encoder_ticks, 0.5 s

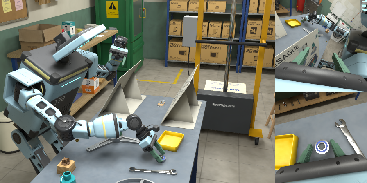R joints 98 18 -64 58 -135 60 28, 776 -150 24, 63 12 -77, 18 -98 0, 60. L joints 23 63 59 132 -42 89 -2, 281 316 301, 28 -85 -45, -86 -43 28, 77. Torso joints 384. Base. Camera 1242 -1359 847, -41 84 -36, 90 44 0
3168,2248,1325,2713,516,2732,2369,60,2305,2765,2724,3554,1575,3059,2024,77,384,0,0,2048

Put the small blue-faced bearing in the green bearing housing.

3168,2248,1325,2712,513,2733,2374,32,2305,2765,2724,3554,1575,3059,2024,77,384,0,0,2048
